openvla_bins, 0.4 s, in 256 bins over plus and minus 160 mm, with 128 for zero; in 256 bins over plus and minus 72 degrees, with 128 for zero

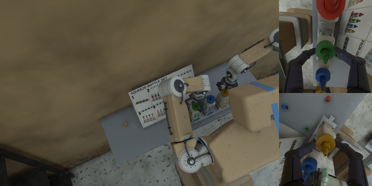R 510 -6 1409, 12 44 89, 80 48 -35, 42, tips 0 -30 145, 0 29 146. L 332 74 1395, 13 43 89, -51 -74 43, 42, tips 0 29 146, 0 -29 146. Base. Camera 2286, -13 -44 -89

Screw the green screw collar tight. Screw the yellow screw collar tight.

128 128 129 139 165 203 55 128 128 128 128 128 128 128 128 129 139 164 203 55 128 128 128 128 128 128 128 128 128
